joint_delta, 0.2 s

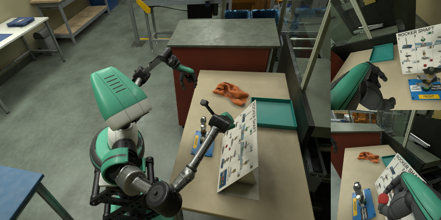R joints 136 52 -96 94 128 -65 24, 515 -90 1142, -26 43 -87, 86 50 -1, 13, tips 15 27 124, 15 64 125, 6 45 63, -10 43 56, -22 42 51. L joints 103 73 -45 118 96 -91 53, 450 232 1144, 1 -34 -94, -100 -1 -1, 28, tips 16 -17 124, 15 -76 125, 7 -44 74, -10 -40 66, -21 -39 60. Torso joints 173. Base. Camera 292 -817 1922, 0 75 -66, 99 -10 -12

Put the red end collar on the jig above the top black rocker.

R503428486487489548545487t501514496i502486496m500500500r500500500l500500500 L498501499501500502500500t500500500i500500500m500500499r500500499l500500500 T501 B500500500
